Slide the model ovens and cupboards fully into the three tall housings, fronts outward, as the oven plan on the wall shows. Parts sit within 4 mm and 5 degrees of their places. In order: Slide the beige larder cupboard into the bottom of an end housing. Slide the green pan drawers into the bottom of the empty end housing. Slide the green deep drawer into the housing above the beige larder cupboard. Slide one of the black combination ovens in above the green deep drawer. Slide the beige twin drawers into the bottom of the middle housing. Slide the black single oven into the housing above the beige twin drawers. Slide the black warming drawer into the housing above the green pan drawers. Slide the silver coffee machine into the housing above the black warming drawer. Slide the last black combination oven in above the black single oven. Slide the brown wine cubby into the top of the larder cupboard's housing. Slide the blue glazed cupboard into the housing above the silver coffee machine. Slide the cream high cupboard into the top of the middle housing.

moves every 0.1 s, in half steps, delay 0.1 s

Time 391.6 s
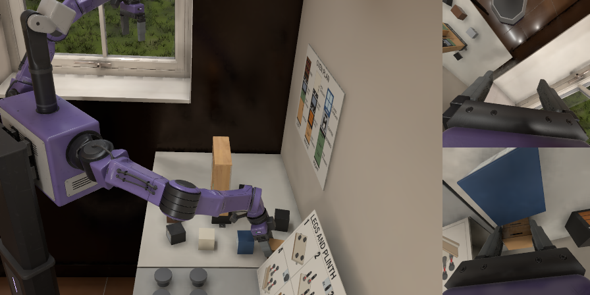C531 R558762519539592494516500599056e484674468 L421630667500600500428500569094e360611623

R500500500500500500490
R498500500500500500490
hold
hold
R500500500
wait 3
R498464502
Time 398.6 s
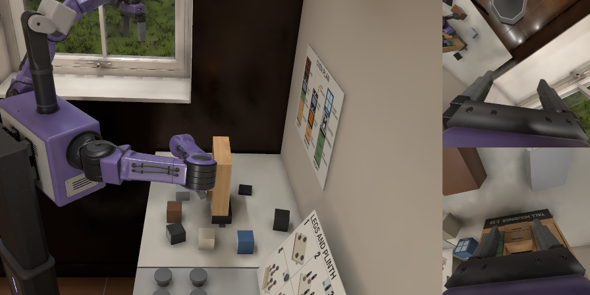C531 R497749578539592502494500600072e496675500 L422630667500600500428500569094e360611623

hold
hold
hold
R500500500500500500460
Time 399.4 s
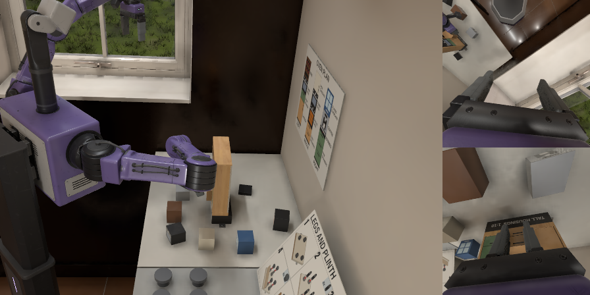C531 R496750578539592502495500600030e496675500 L422630668500600500428500569094e360611623

hold
R504500501
R516500501
R527498501
R533498502
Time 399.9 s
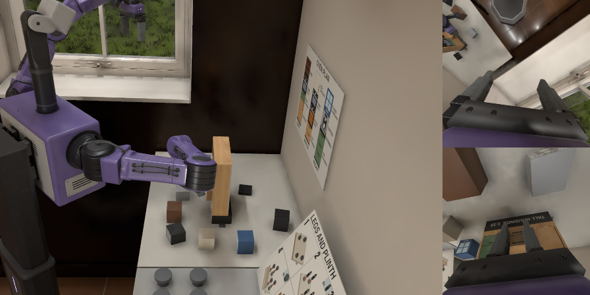C531 R498750579539592502495500600030e496675500 L421630668500600500428500569094e360611623

R531500500
R527500501
R518500501
hold
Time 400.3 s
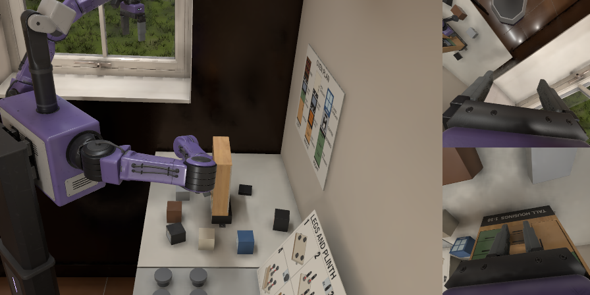C531 R503750579539592502495500600030e496674499 L422630667500600500428500569094e360611623

hold
hold
hold
R475486497
R450466493
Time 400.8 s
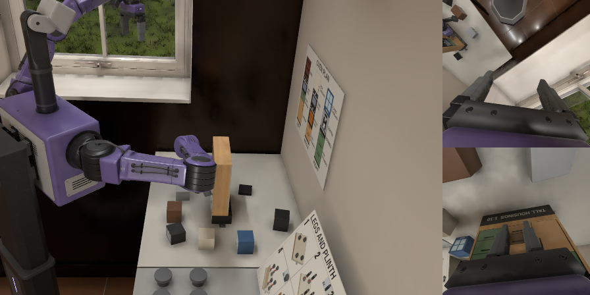C531 R502749579539592502495500600030e496674499 L421630668500600500428500569094e360611623

R439430487500502500500
R454400484500504500540e497466482
R477380484500504500540e495460473
R495376483500502500526e491460475
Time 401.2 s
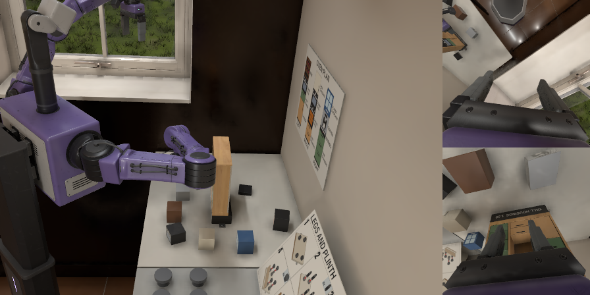C531 R493734576539592502496500600070e495668496 L421630668500600500428500569094e361611623

R513376483498502500500e491458473
R525376483498504500500e490460471
R535378483e489462474
R542378484500504500500e490468478
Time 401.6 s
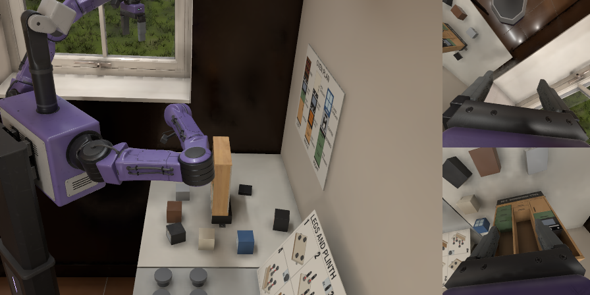C531 R497711573539592501498500600076e493661491 L422630667500600500428500569094e361611623

R552382484500504500500
R560388484500506500500
R574398484
R584410484498506498500
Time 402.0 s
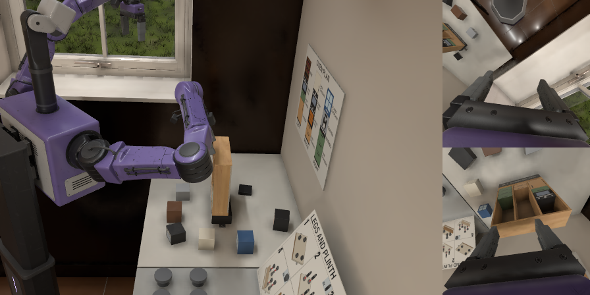C531 R507690570539592500501499600076e491656488 L421630667500600500428500569094e360611622

R599428483498506498500
R611446483500508498500e502498512
R619476483500508500500e507512513
R621506483
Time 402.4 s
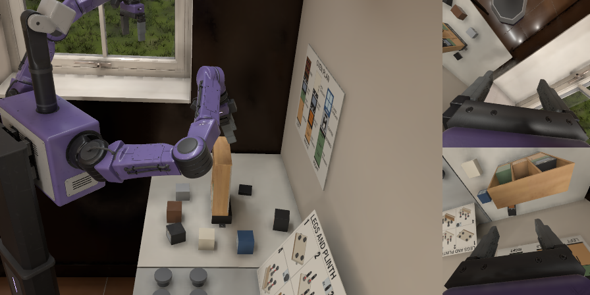C531 R527679567539592498505500600076e491654489 L421630668500600500428500569094e360611623

R617538484500506498500
R609562483500506498500
R593584484500506498500
R579598485500506498500
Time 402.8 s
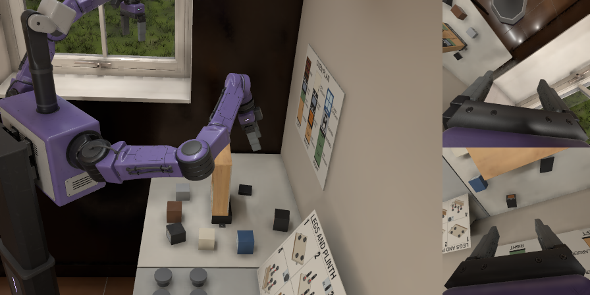C531 R547689564538593496509501600076e493659492 L422630667500600500428500569094e360611622

R564610484e506542497
R554616483502504498500e505546495
R544622485502504498500
R538624485
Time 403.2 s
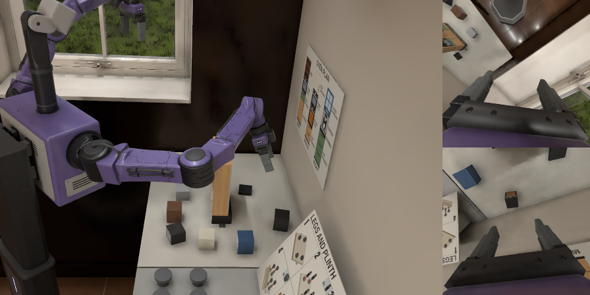C531 R558709561538592495512500599076e494666492 L422630668500600500428500569094e360611623

R530624486500502498500
R526622487500502498500
R522622488500504498500
R522620486e503538514
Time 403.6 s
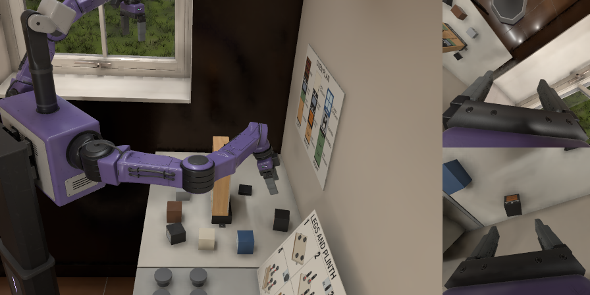C531 R563731558538592494514501599076e495671493 L422630667500600500428500569094e360611623

R520608486e503538514
R518588488502500500500e500532510
R511552494
R504524499
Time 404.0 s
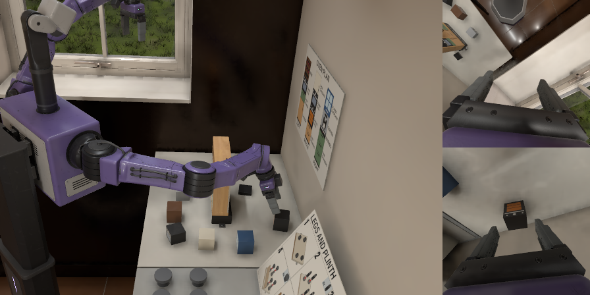C531 R567747556538592494515501599076e495677495 L422630667500600500428500569094e360611622

R498504502
hold
hold
R500524500
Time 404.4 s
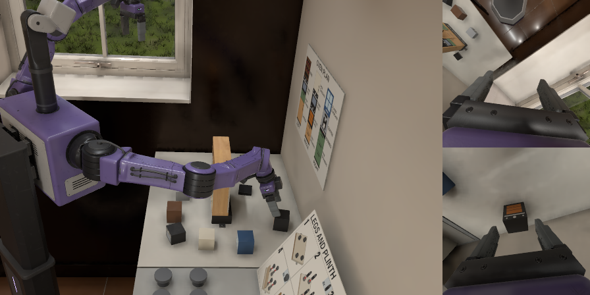C531 R567748556539592494515500599076e495677496 L421630668500600500428500569094e360611622

R500548500
R498564498
R498558498
R498538498
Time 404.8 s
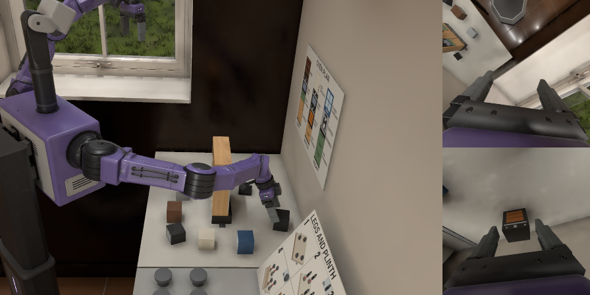C531 R566758556539592494515500599076e495680498 L422630668500600500428500569094e360611622

hold
hold
R500498500500500500460
R500500500500500500460
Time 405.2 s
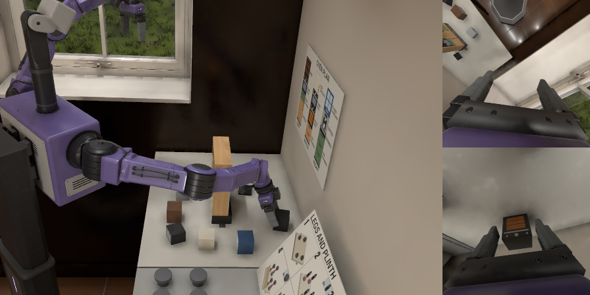C531 R566760556539592494515500599075e495680498 L422630667500600500428500569094e360611622

R500500500500500500460
R500500500500500500490
R500500500500500500490
R500500500500500500490
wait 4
R498464500
R498426502e498480478
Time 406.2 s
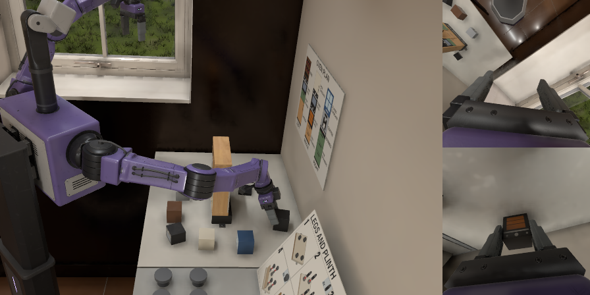C531 R566759556539592494515500599056e495680498 L422630668500600500428500569094e360611622

R497388505
R493374505
R489366508
R485366509
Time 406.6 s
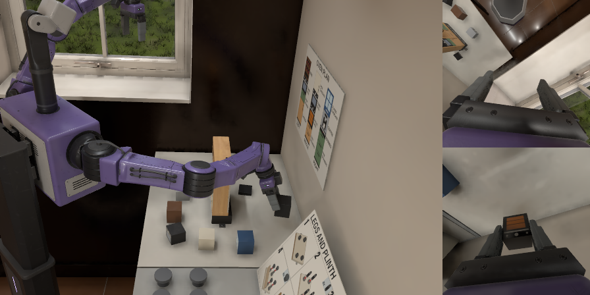C531 R565737557539592494515500599056e495673494 L422630667500600500428500569094e361611623

R482368512e495468487
R478368510500500500500
R470368512
R462370513500498500500
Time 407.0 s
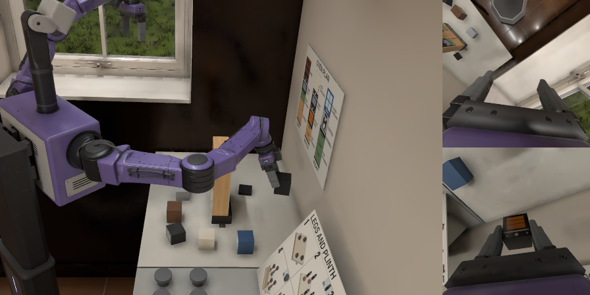C531 R561713559539592494515500599056e494667492 L422630668500600500428500569094e360611623

R452374513
R443378513e496468501
R431384513
R421394513500498500500
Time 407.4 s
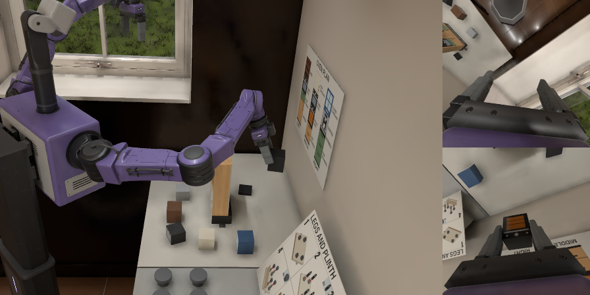C531 R552691561539592495514500599056e493661491 L422630668500600500428500569094e360611623

R409404512
R396416510498498500500
R386432510
R378448509498498500500
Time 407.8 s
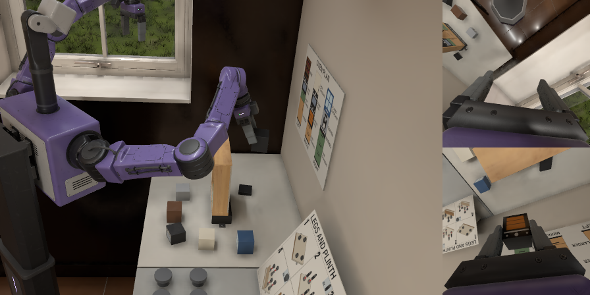C531 R534676563539592495512500599056e491653490 L422630667500600500428500569094e361611623

R372470511
R370490511500498502500
R370516515
R377538516e487468498
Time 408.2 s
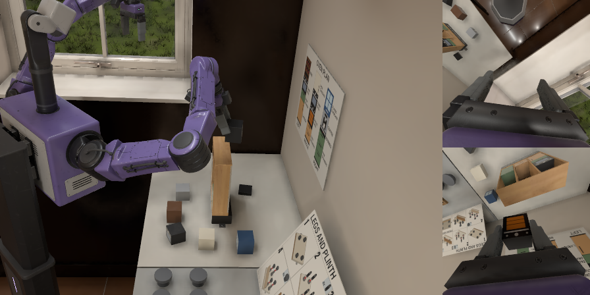C531 R511673565540592496511499599056e489647487 L422630667500600500428500569094e361611623

R388562520498498502500
R398582522
R413598523
R427610524e515516534
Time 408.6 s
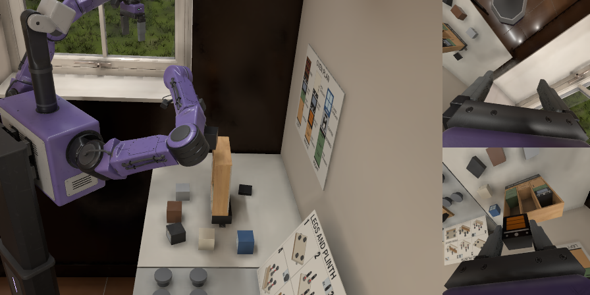C531 R492686569539592495511500599056e488644490 L421630667500600500428500569094e360611622

R442616525500498500500e520526541
R452622526e521532547
R465624527e522534549
R477626527e522544549
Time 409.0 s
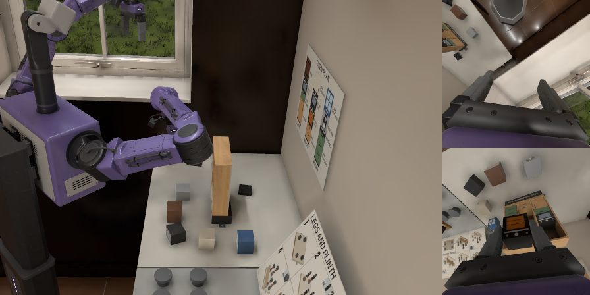C531 R483708574540592495510501599056e492649499 L422630668500600500428500569094e361611623

R497626527502498502500
R519620527
R543592520
R556560514
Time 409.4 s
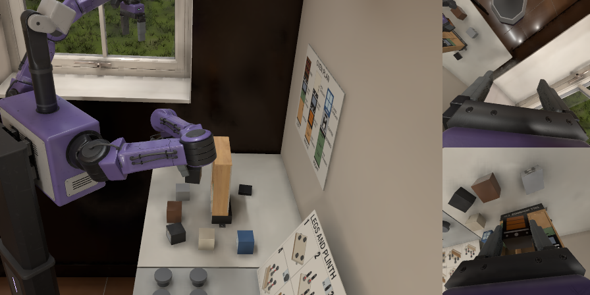C531 R485730578539592496509500600056e495658505 L422630668500600500428500569094e360611622

R544528508
hold
hold
R500498500
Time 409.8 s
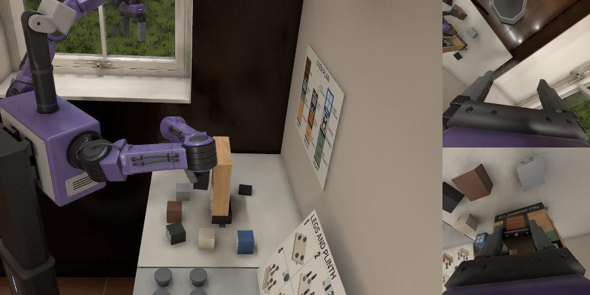C531 R490733579539592497509500600056e495660505 L422630667500600500428500569094e360611623

hold
R502498500
R512498500500500498500
R520498500498498498500
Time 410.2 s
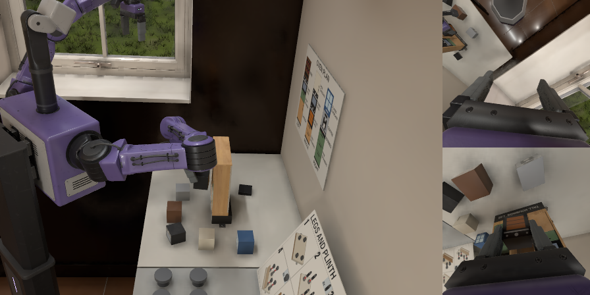C531 R491733579539592497509500600056e495660504 L422630668500600500428500569094e360611623

R523498502498496498500
R519498502500492500500
R517498503500490500500e501514485
R518500499500488500500
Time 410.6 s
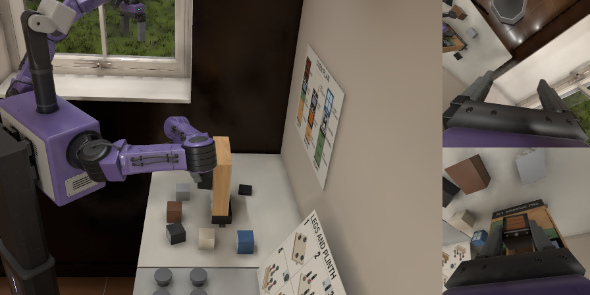C531 R495733579539592498505500600056e495661503 L422630667500600500428500569094e361611623

R526500495500484498500
R531502494500482498500
R532502496500486500500
R528502499
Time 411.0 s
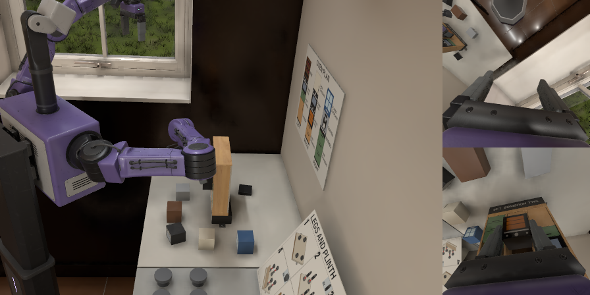C531 R500733579540592501495501600056e495664498 L422630668500600500428500569094e361611623

R518502501
hold
hold
hold
hold
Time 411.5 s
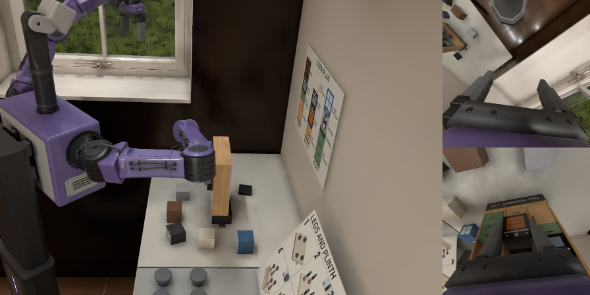C531 R502734579540592502495500600056e495664497 L422630668500600500428500569094e361611623

R500498500500500500515
hold
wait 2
R496502499
R475510499
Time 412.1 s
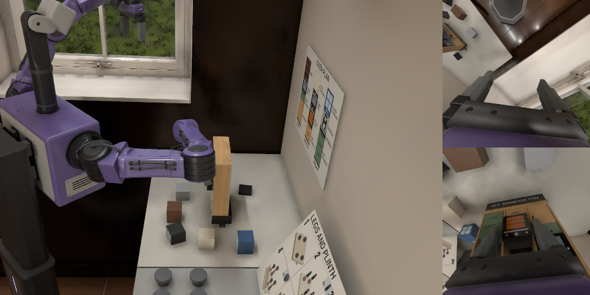C531 R502734579540592502495500600071e495664497 L422630668500600500428500569094e361611623

R457518498
R459522498
R475520499
hold
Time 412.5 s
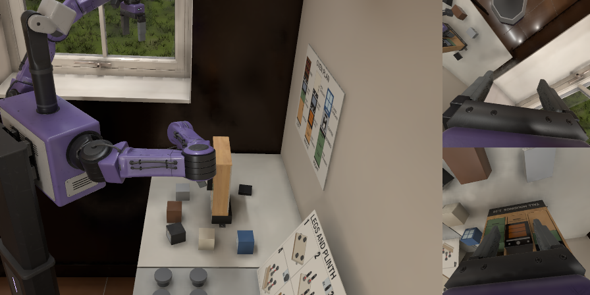C531 R496737578540592502495500600071e495664499 L422630668500600500428500569094e361611623

hold
hold
R500500500500500500460
R500500500500500500460
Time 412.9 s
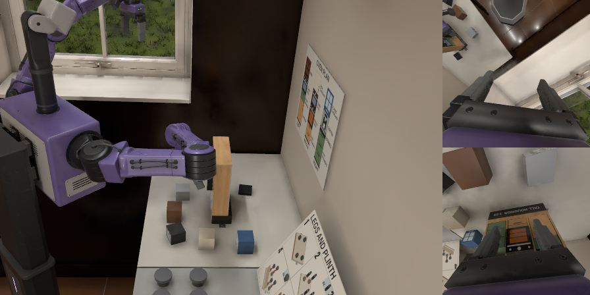C531 R496738578540592502495500600071e495665499 L422630667500600500428500569094e361611623

R500500500500500500470
hold
R502500500
R512500500
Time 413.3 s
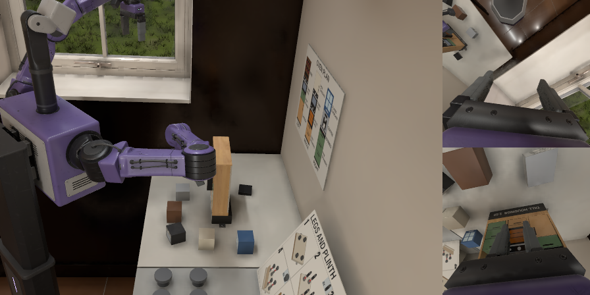C531 R496738578540592502495500600030e495665499 L422630668500600500428500569094e361611623

R522500500
R531500500
R533500502
R529500503
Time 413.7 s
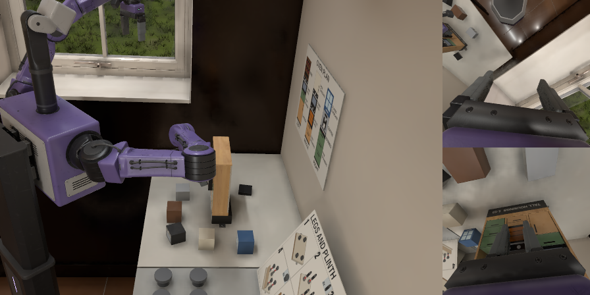C531 R500738578540592502495501600030e495665498 L421630668500600500428500569094e361611623

R521500502
R512500500
hold
R504498499
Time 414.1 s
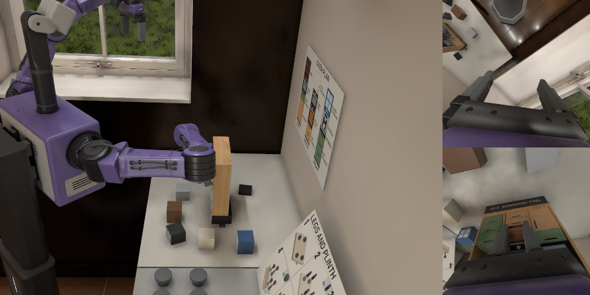C531 R503738579539592502495500600030e495665498 L421630668500600500428500569094e361611623

hold
hold
hold
Re499486504
R502500502e498468509
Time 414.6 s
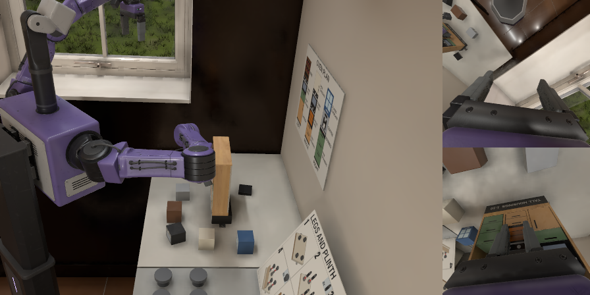C531 R503738579539592502495500600030e495665498 L421630667500600500428500569094e361611623

Re495450515
Re492440520
Re488436523
Re485434525
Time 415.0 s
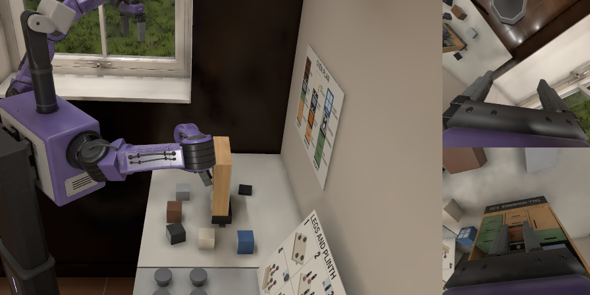C531 R503738579539592502495500600030e494655501 L421630667500600500428500569094e360611622

R504500499e484442523
Re489462516
hold
hold
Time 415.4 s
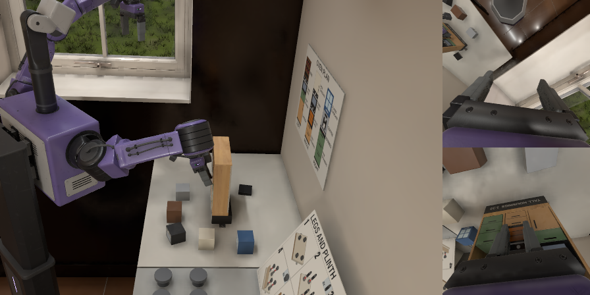C531 R503738579539592502495500600030e492647505 L421630668500600500428500569094e360611623

R504500499
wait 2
R477500498
R451500497500500500540
R432500497500500500540
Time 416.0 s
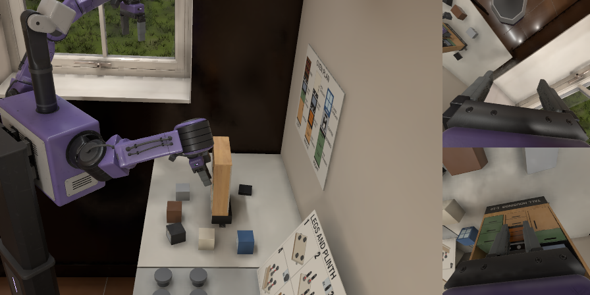C531 R499738578539592502495500600037e491646506 L422630667500600500428500569094e360611623

R436500496500500500539
R458500496
R481500498
hold
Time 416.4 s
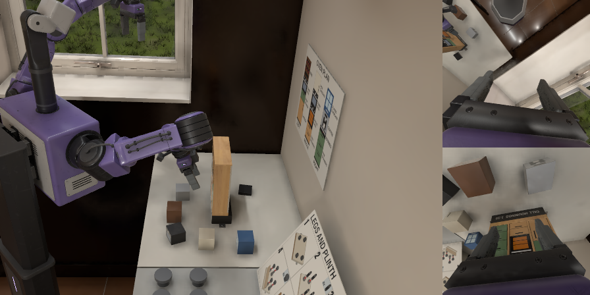C531 R491738578540592502495500600076e490644508 L421630668500600500428500569094e360611623

hold
hold
hold
hold
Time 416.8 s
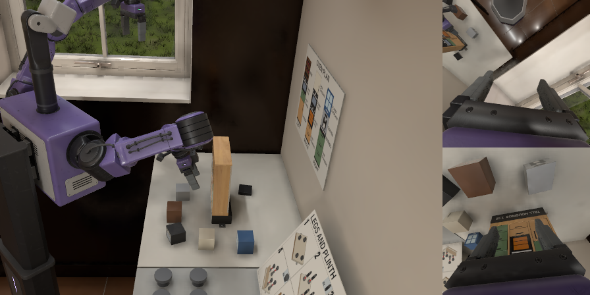C531 R491738578539592502495500600076e490644508 L422630667500600500428500569094e360611623

hold
R500500500 B500500501
B501500508
B503500522
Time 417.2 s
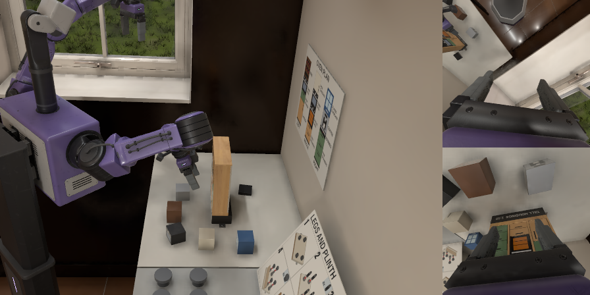C531 R491738579539592502494500600076e491644509 L421630668500600500427500569094e360611623

R498500502 B505500539
L495502507 B507500553
R497500507 L493502507 B508500563
B509501571
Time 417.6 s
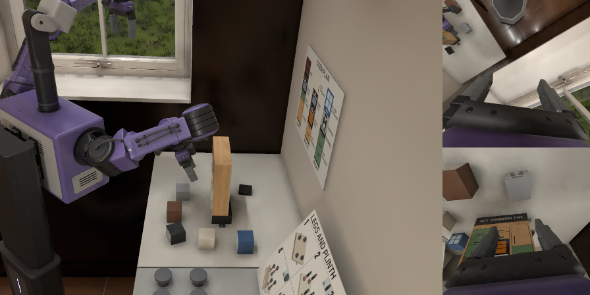C531 R485738598539592508480500598076e495644529 L404630676500600500419500558094e350611623

R498498502 B509501574
B509501573
B509501568
R500500498 B508501561
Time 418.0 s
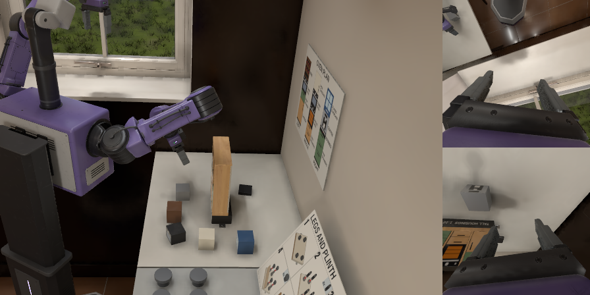C531 R472738625536592515460500592076e496644559 L376630684500600500408500540094e334611620

B507500549
B505500535
L504498497 B503500520
R503500495
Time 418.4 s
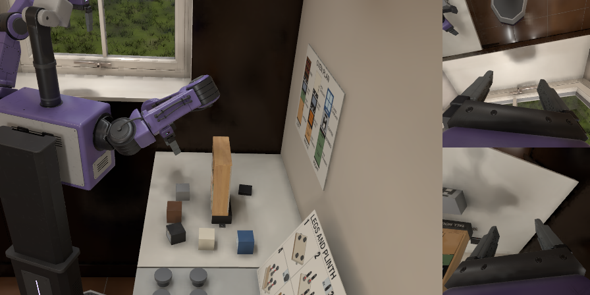C531 R463738638534592519450501587076e494644575 L361630686500600500404500529094e327611618

R505500495 L506498497
hold
hold
hold
